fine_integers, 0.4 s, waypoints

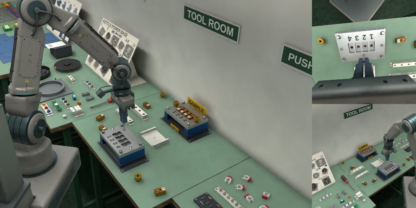R 305 -271 154, 1 0 -100, 72 69 1, 3. Base. Camera -789 -606 943, 83 15 -53, 18 -98 0
30474,-27097,15441,12335,28823,85,346,0,0,0

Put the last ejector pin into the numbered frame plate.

25858,-28869,13449,12338,28854,7,46,-36,0,-4
